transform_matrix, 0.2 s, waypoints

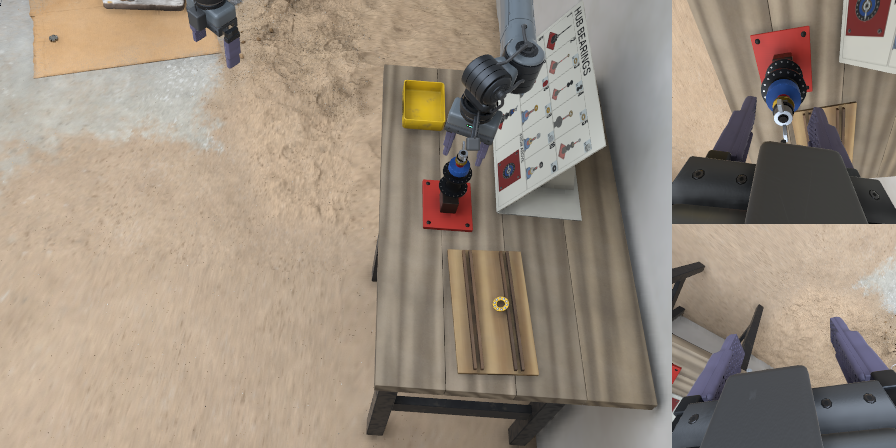R 579 -93 1096, 0 0 -100, 0 -100 0, 94. L 361 405 1017, 0 0 -100, -38 93 0, 57. Base. Camera 1227 813 2153, -41 -35 -84, -70 72 5
right matrix: 1.000 0.000 0.000 0.579 0.000 -1.000 0.000 -0.093 0.000 0.000 -1.000 1.096; gripper: 0.094
left matrix: -0.927 -0.375 -0.002 0.361 -0.375 0.927 0.001 0.405 0.002 0.001 -1.000 1.017; gripper: 0.057
base: 0.000 0.000 0.000

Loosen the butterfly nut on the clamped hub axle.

left matrix: -0.927 -0.375 -0.002 0.361 -0.375 0.927 0.000 0.405 0.001 0.001 -1.000 1.017; gripper: 0.017
